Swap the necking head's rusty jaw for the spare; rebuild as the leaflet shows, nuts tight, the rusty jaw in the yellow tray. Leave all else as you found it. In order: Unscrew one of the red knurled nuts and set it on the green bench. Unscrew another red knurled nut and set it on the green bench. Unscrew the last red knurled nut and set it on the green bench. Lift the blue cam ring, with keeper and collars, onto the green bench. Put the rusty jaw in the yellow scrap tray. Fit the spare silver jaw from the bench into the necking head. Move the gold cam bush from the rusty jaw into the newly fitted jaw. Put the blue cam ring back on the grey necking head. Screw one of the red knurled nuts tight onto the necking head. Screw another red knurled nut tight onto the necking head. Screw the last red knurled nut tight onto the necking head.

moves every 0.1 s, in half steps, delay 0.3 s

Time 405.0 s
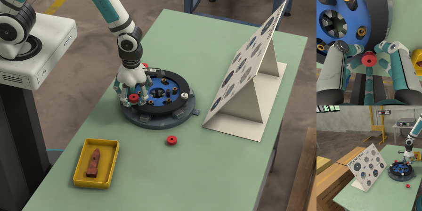C543 R472806590500600500413500451048t500468646i530490646m519526646r481526646l470490646e418658600

R497498499500398500500
R497498499500398500500
R497498499500396500500
R497498499500396500500
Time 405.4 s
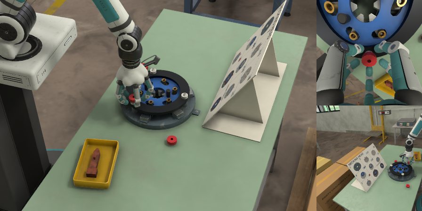C543 R472806590500600500474500404048t500468646i530490646m519526646r481526646l470490646e418658600

R497498499500398500500
R497498499500398500500
R497498499500396500500
R497498499500396500500
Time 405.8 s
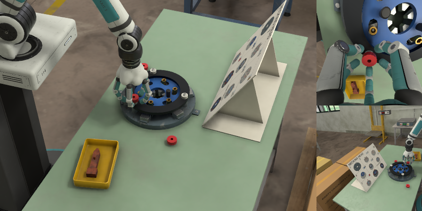C543 R472806590500600500550500414048t500468646i530490646m519526646r481526646l470490646e418657600

R497498499500396500500
R497498499500398500500
R497498499500398500500
R497498499500396500500
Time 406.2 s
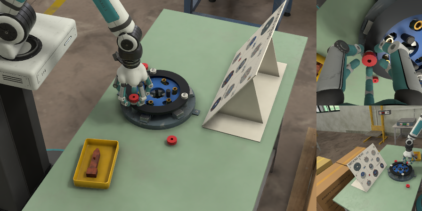C543 R472806590500600500597500475048t500468646i530490646m519526646r481526646l470490646e418657600

R497498499500396500500
R497498499500424500500
R498498501500468500500
hold
